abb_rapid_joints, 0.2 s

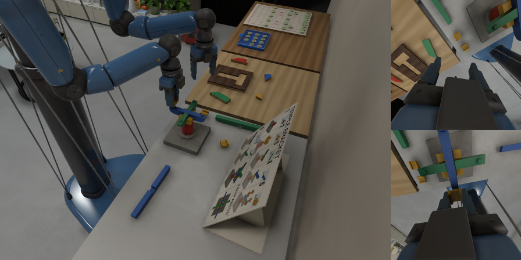R joints -46 3 98 0 -100 57, 340 51 180, 0 0 -100, -19 -98 0, 29. L joints 0 -2 107 0 -105 -56, 421 216 205, 0 0 -100, -82 -57 0, 70. Torso joints 839. Base. Camera 590 -707 842, -14 68 -72, 97 22 2
T_ROB_R: MoveAbsJ [-45.9,2.6,97.8,-0.3,-100.5,56.7], vmax, fine, tool0;
T_ROB_R: g_MoveTo 29.4;
T_ROB_L: MoveAbsJ [0.2,-1.9,107.4,0.1,-105.4,-55.6], vmax, fine, tool0;
T_ROB_L: g_MoveTo 69.7;
Set_torso [838.5];
Set_base [0.0,0.0,0.0];

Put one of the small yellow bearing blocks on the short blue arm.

T_ROB_R: MoveAbsJ [-45.8,2.6,97.0,-0.3,-99.7,56.7], vmax, fine, tool0;
T_ROB_R: g_MoveTo 19.5;
